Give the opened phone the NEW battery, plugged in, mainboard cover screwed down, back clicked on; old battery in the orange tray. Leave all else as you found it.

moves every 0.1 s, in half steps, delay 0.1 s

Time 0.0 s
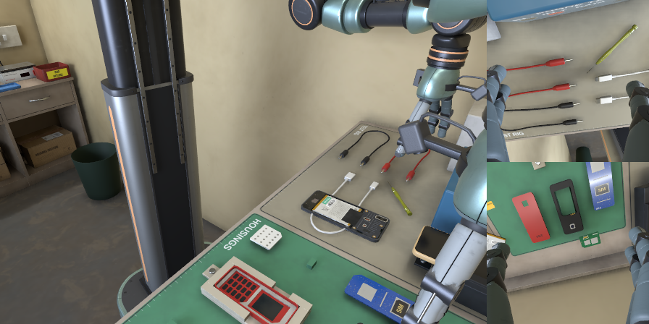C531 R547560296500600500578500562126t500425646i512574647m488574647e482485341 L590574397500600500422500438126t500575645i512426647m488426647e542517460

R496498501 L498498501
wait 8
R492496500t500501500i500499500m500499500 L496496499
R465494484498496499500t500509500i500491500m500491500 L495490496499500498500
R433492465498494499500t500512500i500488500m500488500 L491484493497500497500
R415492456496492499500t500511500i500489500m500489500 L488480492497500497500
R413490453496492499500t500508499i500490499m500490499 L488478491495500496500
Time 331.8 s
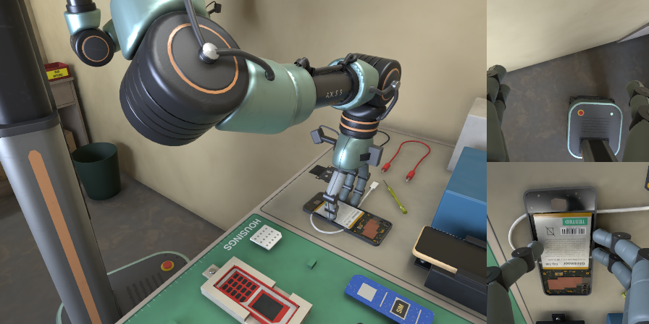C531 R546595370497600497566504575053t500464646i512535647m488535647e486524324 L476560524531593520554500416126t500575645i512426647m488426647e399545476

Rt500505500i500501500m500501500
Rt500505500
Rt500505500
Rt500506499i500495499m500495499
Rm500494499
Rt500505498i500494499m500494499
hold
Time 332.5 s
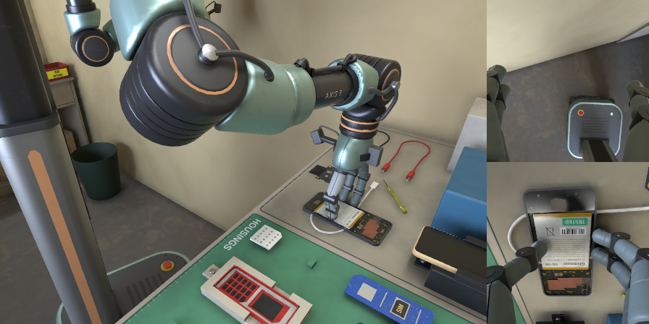C531 R547595370498600497566504575049t500468645i512533646m488533646e486524324 L476560524531593520554500416126t500575645i512426647m488426647e399545476

Rt500506499i500496500
Rm500496500
hold
Ri500495500m500495500
Rt500507498i500494499m500494499
Rt500508498m500493499
Rt500509498i500493499m500493499
Rt500510498i500493499m500493499
Rt500511498i500492499m500492499
Rt500512497m500491499
Rt500513497i500491499m500491499
Rt500514497i500492499m500492499
Ri500491499m500491499
Rt500515496m500490498
Rt500516495i500490498m500489498
Rt500517495i500489498
Rt500518495m500488498
Rt500519495i500488498m500487498
Rt500520494i500487497m500487497
Rt500521494i500486497m500486497
Rt500522494m500485497
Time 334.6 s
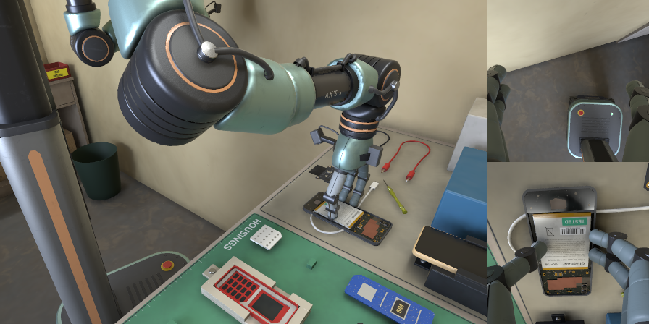C531 R547595370498600498566503575046t500468645i512531646m488531646e486523323 L476560524531593520554500416126t500575645i512426647m488426647e399545476

Rt500522493i500485497
Rt500523493i500484497m500484497
Rt500524492i500484496m500483496
Rt500525492i500483496
Rt500526492i500482496m500482496
R498502499t500526491m500481495
Rt500527490i500481495
Rt500528490m500480495
Ri500480495m500479495
Rt500529489i500479494m500479494
hold
R498500499t500531488i500478494m500477494
R498496499
Rt500532487i500476493m500476493
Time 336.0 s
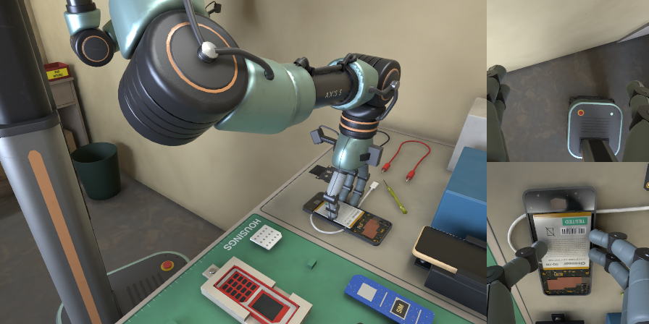C531 R547595370498600497566503575045t500469645i512531646m488531646e486523323 L476560524531593520554500416126t500575645i512426647m488426647e399545476

hold
Rt500533486i500475492m500474492
hold
Rt500534486i500474492m500473492
Rt500527490i500479494m500479494
Rt500512497i500491498m500491498
Rt500499500i500500501m500500499
Rt500496500i500502500m500502500
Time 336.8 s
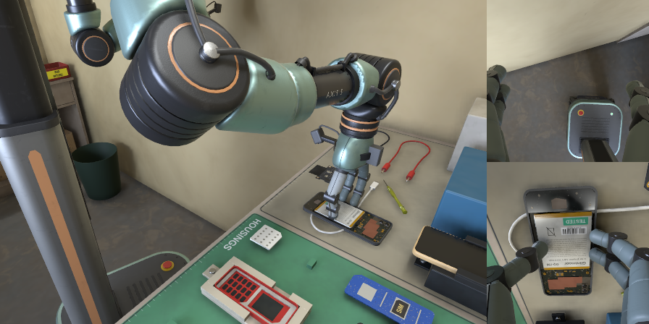C531 R547595370498600497566504575045t500469645i512532646m488531646e486523323 L476560524531593520554500416126t500575645i512426647m488426647e399545476

hold
Rt500497501i500502500
Ri500501500
R498496499
R498492499t500501500
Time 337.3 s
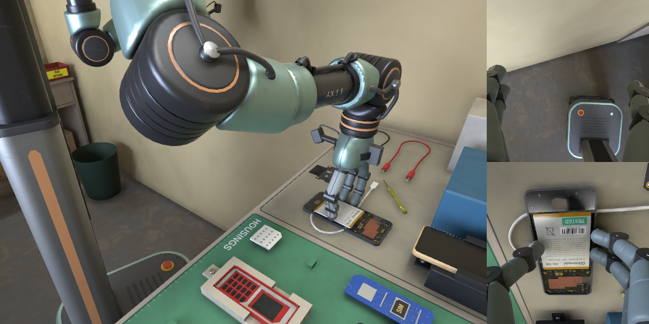C531 R547595370498600497566504575051t500465646i512533646m488533646e486523323 L476560524531593520554500416126t500575645i512426647m488426647e399545476

R496492499502500499500
R495492496
R493494494505498497500
R493496494505498497500
hold
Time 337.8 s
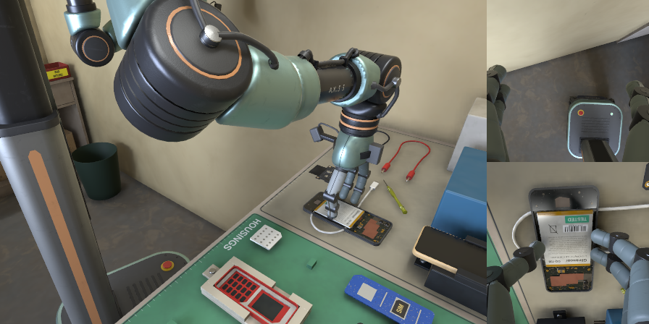C531 R546593369499600500566501576050t500466646i512533646m488533646e486520320 L476560524531593520554500416126t500575645i512426647m488426647e399545476

R498500499501500498500
R498500501
hold
hold
hold
R498502499
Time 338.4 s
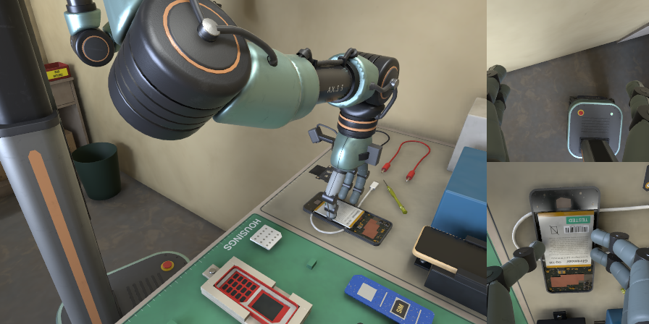C531 R546594369500600500565500576050t500466646i512533646m488533646e486519319 L476560524531593520554500416126t500575645i512426647m488426647e399545476

hold
R498502499
R498502499
R498504499
R498498499
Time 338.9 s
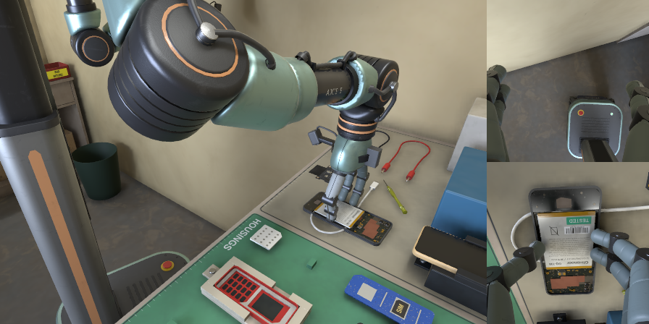C531 R546595369500600500565500576050t500466646i512533646m488533646e486520319 L476560524531593520554500416126t500575645i512426647m488426647e399545476

hold
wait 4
Rt500502500i500499500m500499500
Rt500505500i500495500m500495500
hold
Rt500501500
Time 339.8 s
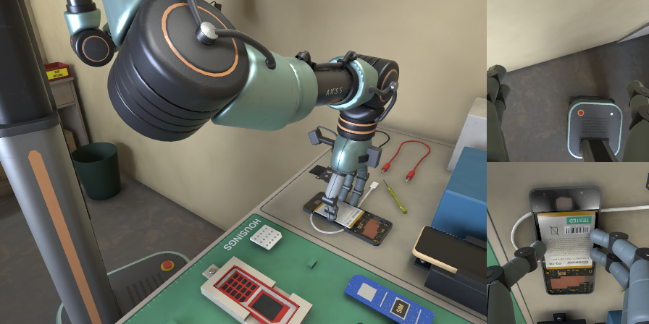C531 R546595369500600500565500576047t500468646i512531646m488531646e486520319 L476560524531593520554500416126t500575645i512426647m488426647e399545476

Rt500499500i500495500m500495500
Rt500502500i500499500m500499500
Rt500506499i500497500m500497500
Rt500509498i500495499m500495499
Rt500509498i500494499m500494499
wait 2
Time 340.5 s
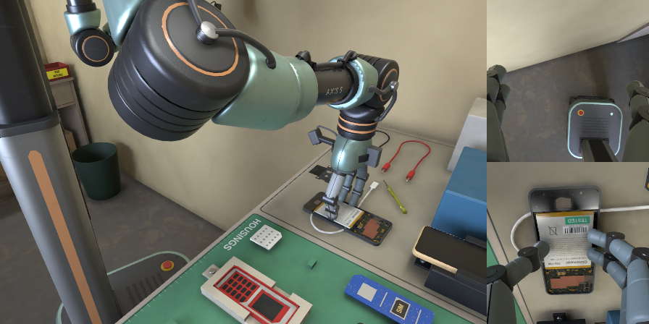C531 R546594369500600500565500576041t500471645i512529647m488529647e486520319 L476560524531593520554500416126t500575645i512426647m488426647e399545476

R498496499
hold
R498492499
R498490501
R498488501
R498490501
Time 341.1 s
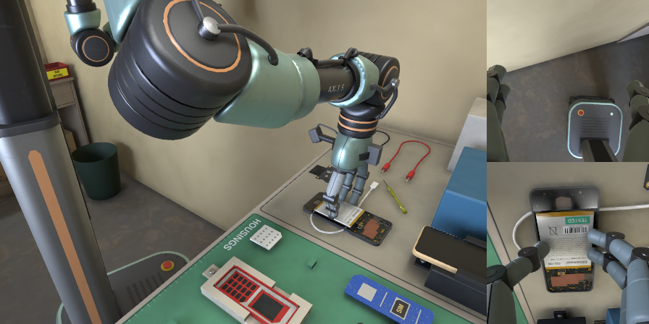C531 R546593369500600500565500576041t500471645i512529647m488529647e486519318 L476560524531593520554500416126t500575645i512426647m488426647e399545476

R498492499
hold
hold
hold
R498480501
R498460499
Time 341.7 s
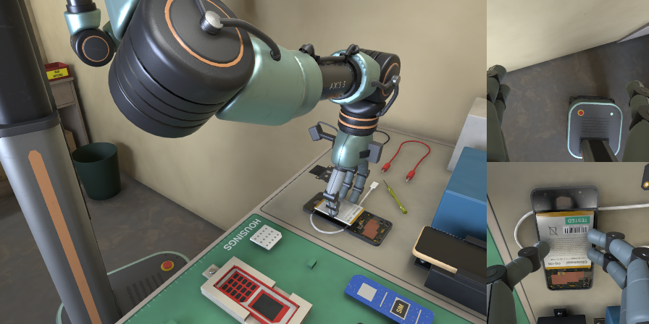C531 R546592369500600500565500576041t500471645i512529647m488529647e487518318 L476560524531593520554500416126t500575645i512426647m488426647e399545476

R498436499
R498428499
R498438499
R498454501
R496476501
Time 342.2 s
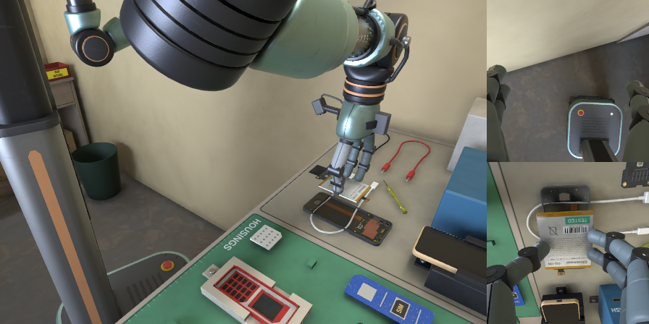C531 R546579369500600500565500576041t500471645i512529647m488529647e495503310 L476560524531593521554500416126t500575645i512426647m488426647e399545476

hold
hold
hold
B500500498
B500498492
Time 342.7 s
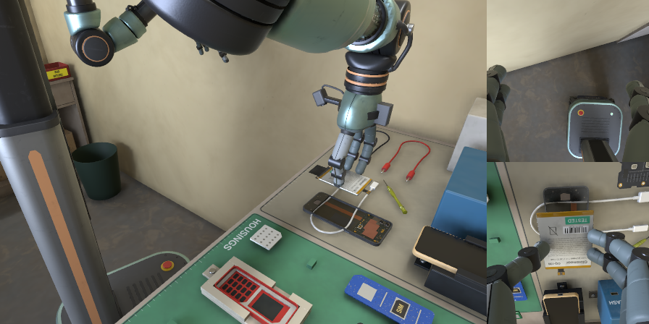C531 R546576369500600500565500576041t500471645i512529647m488529647e498498308 L476560524531593520554500416126t500575645i512426647m488426647e399545476

B500496482
B501495472
R499498498 B501493463
B501491454
B500489447
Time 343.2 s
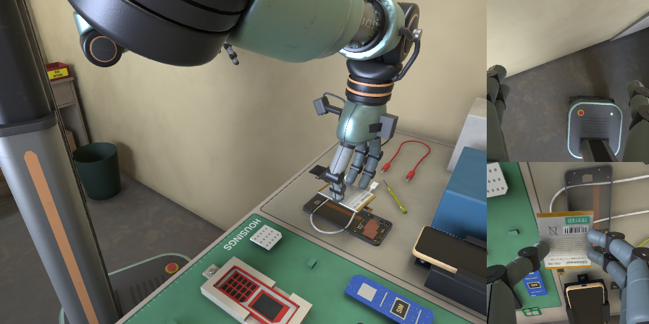C531 R543576355500600500572500569041t500471645i512529647m488529647e491498301 L487560516533593517546500411126t500575645i512426647m488426647e405545475

B500488439
B500487432
B501486427
B501485422
B500484417
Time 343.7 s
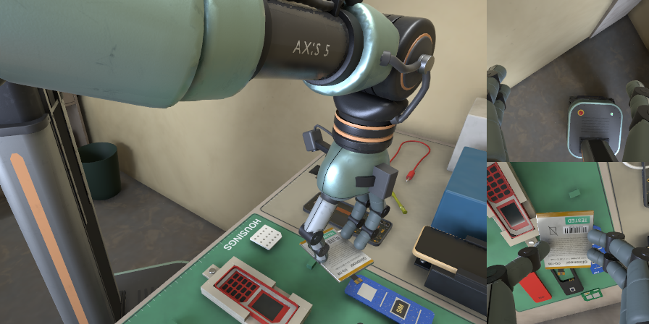C531 R529576321500600500586500550041t500471645i512529647m488529647e467498282 L513560491536593509524500403126t500575645i512426647m488426647e422545471

B500484417
B500484416
B501484414
B500484416
B500484419
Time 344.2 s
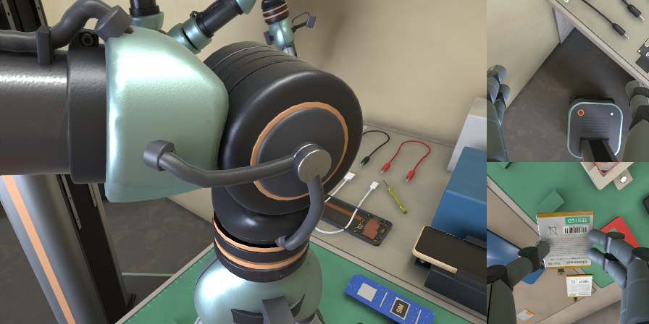C531 R500576284500600500598500522041t500471645i512529647m488529647e429498265 L536560451537593498494501400126t500575645i512426647m488426647e443545459

B500485422
B501486427
B501487432
B501488438
B500490446
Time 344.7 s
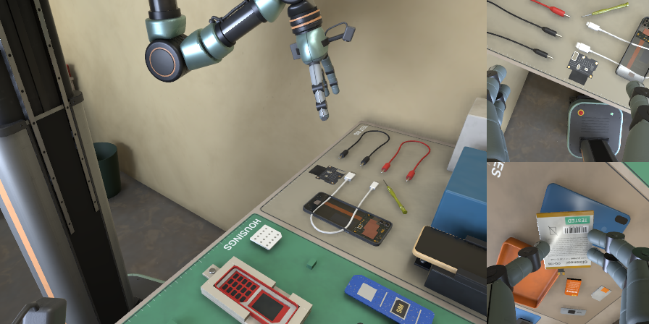C531 R466576260500600500600500495041t500471645i512529647m488529647e392498261 L545560411535593488467501406126t500575645i512426647m488426647e459545443

B500491453
B500492461
B501494469
B501496480
B500498489
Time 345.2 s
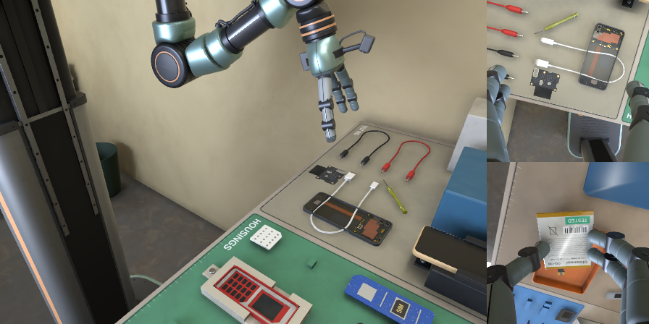C531 R445576251500600500598500480041t500471645i512529647m488529647e370498263 L546560389533593483454501411126t500575645i512426647m488426647e465545433

hold
hold
hold
hold
hold
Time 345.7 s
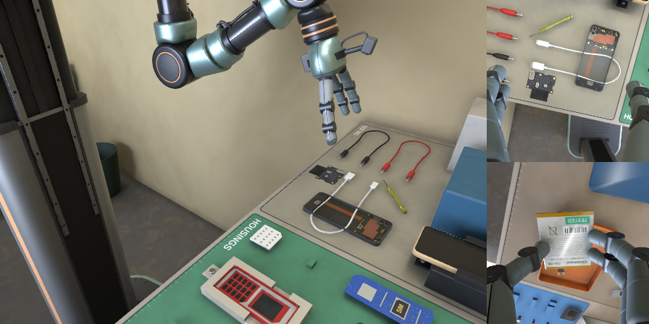C531 R444576251500600500598500479041t500471645i512529647m488529647e368498264 L546560387533593483453500412126t500575645i512426647m488426647e466545431

R499500498500490500500
R500500494500476500500
R502502486500454500500
R501504480500438500500
R503506476500430500500
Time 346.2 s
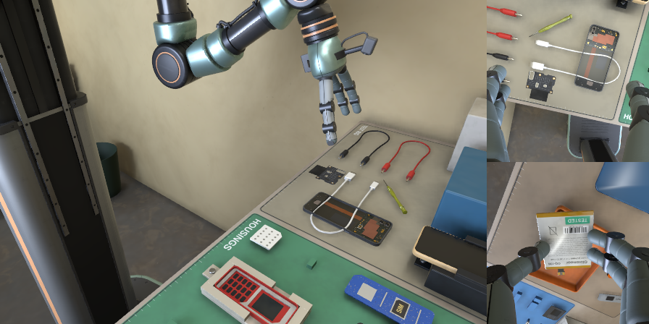C531 R444577248500600501600500502041t500471645i512529647m488529647e368499264 L546560387533593483453500412126t500575645i512426647m488426647e466545431

R501506475498426499500
R501506475498426499500
R501506475500426500500
R501506475500430500500
R501504480500436500500
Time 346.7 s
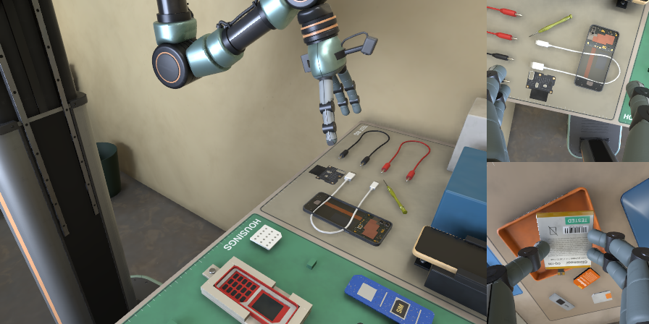C531 R444579241500600501578500562041t500471645i512529647m488529647e370504266 L546560387533593483453500412126t500575645i512426647m488426647e466545431

R502502486498452499500
R500500492498468499500
R499498498500484500500
hold
R499498502
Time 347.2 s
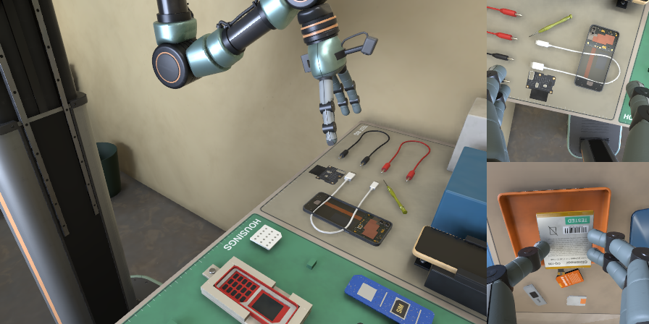C531 R445580238500600501555500584041t500471645i512529647m488529647e372506266 L546560387533593483453500412126t500575645i512426647m488426647e466545431

hold
hold
hold
R499502504
R499518504
R499534502
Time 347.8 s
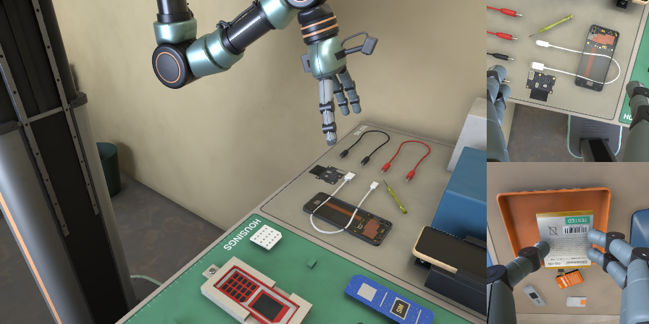C531 R445581238500600501555500584041t500471645i512529647m488529647e372507267 L546560387533593483453500412126t500575645i512426647m488426647e466545431

R499546502
R499550502
R499540504
R499526504
hold
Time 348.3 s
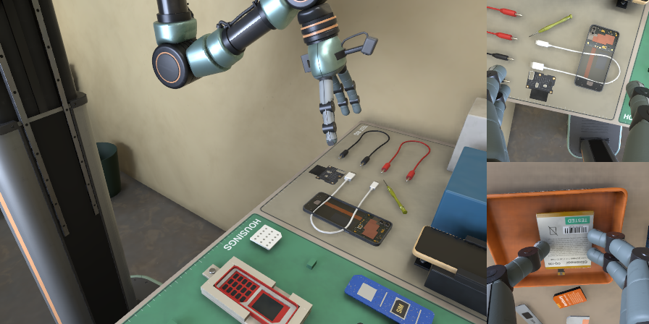C531 R445592238500600501555499584041t500471645i512529647m488529647e376517273 L546560387533593483453500412126t500575645i512426647m488426647e466545431

R499500502
R499498502
hold
hold
R499498502
R499502502
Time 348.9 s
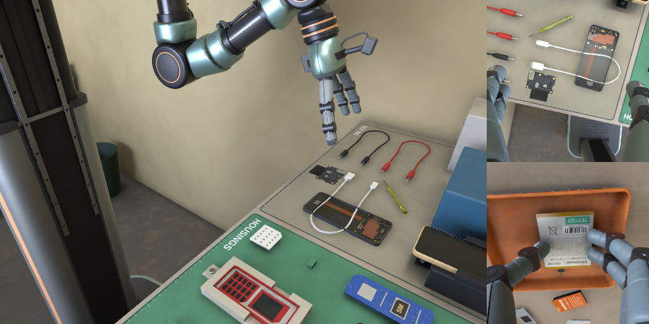C531 R445593238500600501555500584041t500471645i512529647m488529647e376519274 L546560387533593483453500412126t500575645i512426647m488426647e466545431

R499504502
R499504502
R499502502
R499502502
R499498502
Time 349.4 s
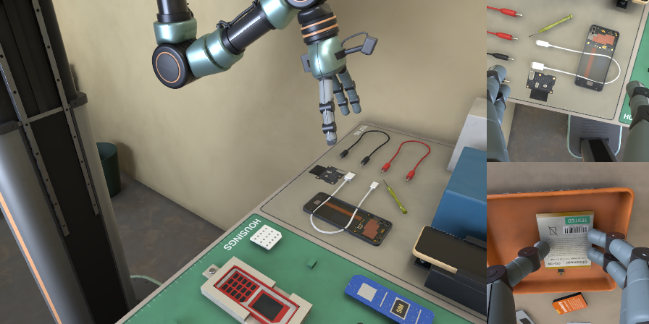C531 R445595238500600501555500584041t500471645i512529647m488529647e377519275 L546560387533593483453500412126t500575645i512426647m488426647e466545431

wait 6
Rt500504499i500497499m500497499
Rt500499500i500500499m500500499
Rt500497500i500502500m500502500
Rt500496500
hold
Rt500497500
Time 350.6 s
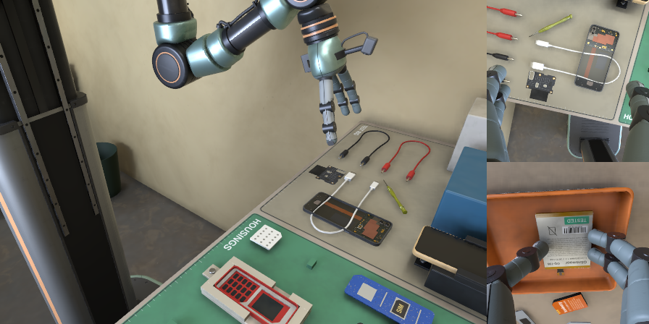C531 R445595238500600501555500584044t500469645i512530647m488530646e377519275 L546560387533593483453500412126t500575645i512426647m488426647e466545431

R498498501
Rt500500501
Rt500501500
hold
R499484504t500497500i500503500m500503500
R501454502
R519438505498506499500
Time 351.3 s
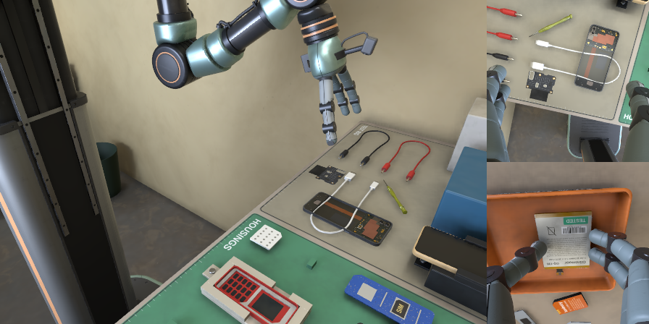C531 R445594238500600501555500583047t500468645i512531647m488531647e376519275 L546560387533593483453500412126t500575645i512426647m488426647e466545431

R553450512500516500500t500499500
R586472519501526498500
R608488521500530500500
R616494524500532500500
R619496527500534500500
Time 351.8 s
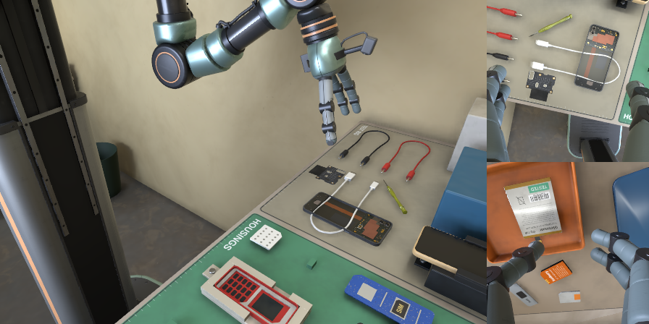C531 R460584241500600500568499574052t500465646i512534647m488534647e389526277 L546560387533593483453500412126t500575645i512426647m488426647e466545431

R617498526498536499500
R615498525498534499500
R617496526498534499500
R615496525498534499500
R612498524498534499500
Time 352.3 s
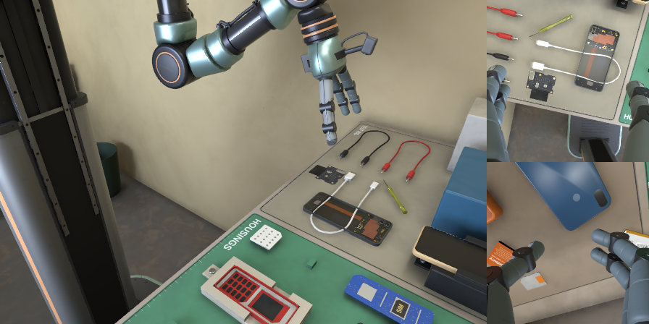C531 R491584247500600500587500550052t500465646i512534647m488534647e424534289 L546560387533593483453500412126t500575645i512426647m488426647e466545431

R608498523499532498500
R592496519501526498500
R567496514501520498500
R535498508498512499500
R512498503
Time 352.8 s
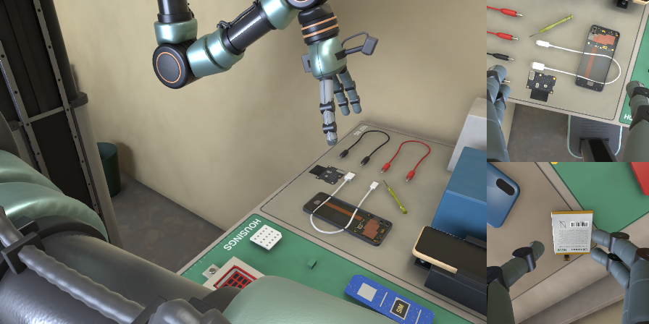C531 R517584252500600500597500526052t500465646i512534647m488534647e448526294 L546560387533593483453500412126t500575645i512426647m488426647e466545431

hold
R498498501
hold
R498506499
R497524495
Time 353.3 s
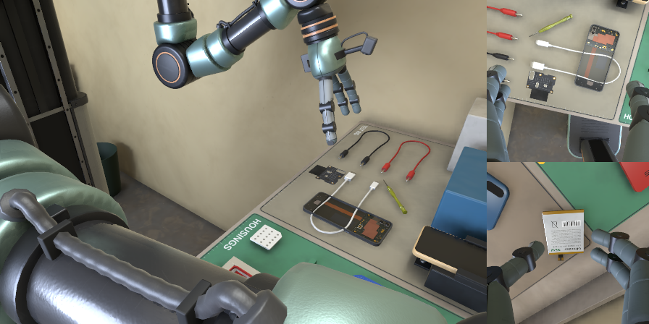C531 R519584252501600499597500524052t500465646i512534647m488534647e450525294 L546560387533593483453500412126t500575645i512426647m488426647e466545431

R496538491
R494544490501498498500
R496536493
R497524497
R498510499500500500500
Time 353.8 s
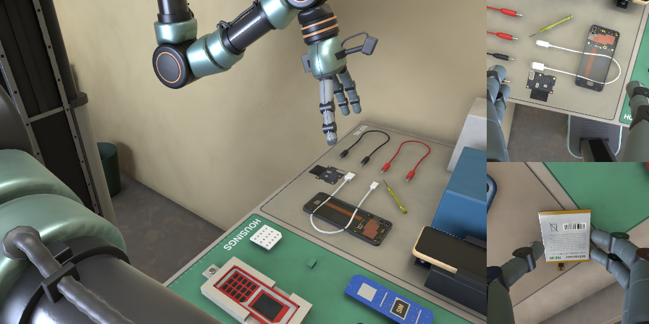C531 R518593250501600500597499525052t500465646i512534647m488534647e451524293 L546560387533593483453500412126t500575645i512426647m488426647e466545431

R498504501
hold
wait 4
R499500502
R499504502
R498504501
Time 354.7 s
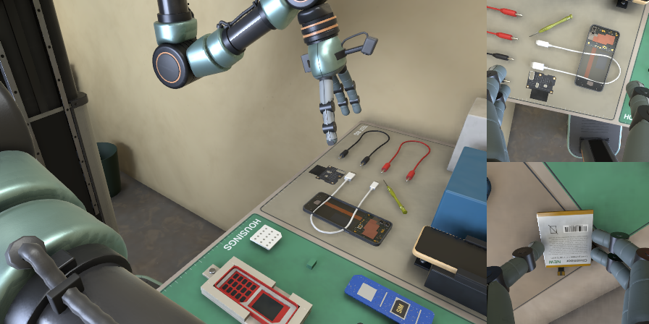C531 R518595250501600500597499525052t500465646i512534647m488534647e451524293 L546560387533593483453500412126t500575645i512426647m488426647e466545431

R498502501
R498504501
R498504501
R498496501
hold
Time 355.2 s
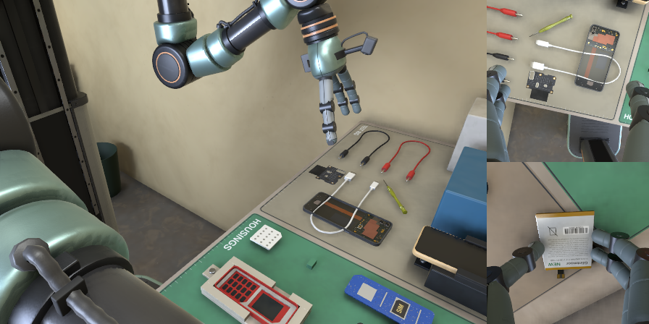C531 R518596250501600500597499525052t500465645i512534647m488534647e451524293 L546560387533593483453500412126t500575645i512426647m488426647e466545431

hold
hold
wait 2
Rt500505500i500495500m500495500
hold
Rt500505500i500495500m500495500
